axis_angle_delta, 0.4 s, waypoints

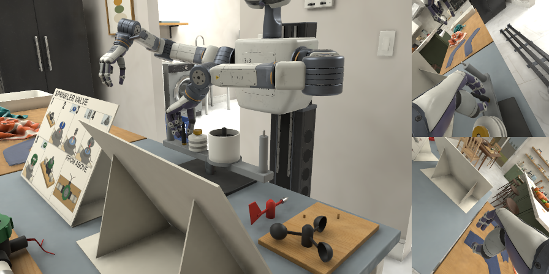R 520 -375 254, 0 0 -100, 98 18 0, 37, tips 15 21 124, 24 73 125, 7 73 125, -10 40 66, -22 39 59. L 482 -11 112, 0 0 -100, -20 98 0, 19, tips 15 -30 125, 23 -63 125, 6 -63 125, -10 -41 58, -22 -41 52. Camera 1124 820 417, -63 -72 -29, -74 67 -3

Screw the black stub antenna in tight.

right position: 0.0 -0.1 -0.1; gripper: 3.8; thumb: -0.1 -0.1 0.0; index: 0.1 0.1 0.0; ring: 0.0 0.1 0.0; little: 0.0 0.0 0.0
left position: -0.1 -0.1 -0.1; rotation: 0.00 0.00 1.00 40.9; gripper: 2.1; thumb: 0.0 0.1 0.0; index: 0.0 -0.1 0.0; middle: 0.0 -0.2 0.1; ring: 0.0 0.1 0.4; little: 0.2 0.3 0.6
